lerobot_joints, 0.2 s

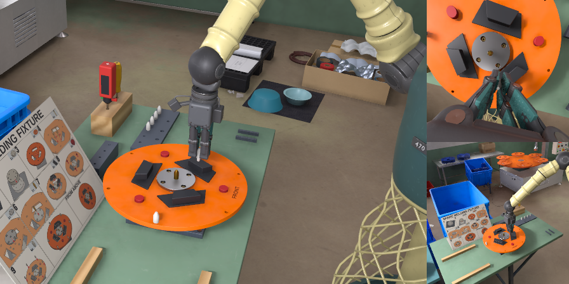R joints 145 16 12 106 -29 -45 63, 727 -234 174, 0 0 -100, -65 -76 0, 8. Torso joints 579. Base. Camera 1308 813 911, -44 -74 -51, -88 46 9
{"j1.pos": 145.4, "j2.pos": 16.0, "j3.pos": 12.4, "j4.pos": 106.0, "j5.pos": -29.2, "j6.pos": -45.2, "j7.pos": 63.1, "grip.pos": 7, "t1.pos": 579.2, "forward.pos": 0.0, "left.pos": 0.0, "turn_left.pos": 0.0}

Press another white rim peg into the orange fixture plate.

{"j1.pos": 145.0, "j2.pos": 11.8, "j3.pos": 16.4, "j4.pos": 105.4, "j5.pos": -26.5, "j6.pos": -45.5, "j7.pos": 66.7, "grip.pos": 0, "t1.pos": 578.7, "forward.pos": 0.1, "left.pos": 0.0, "turn_left.pos": 0.0}
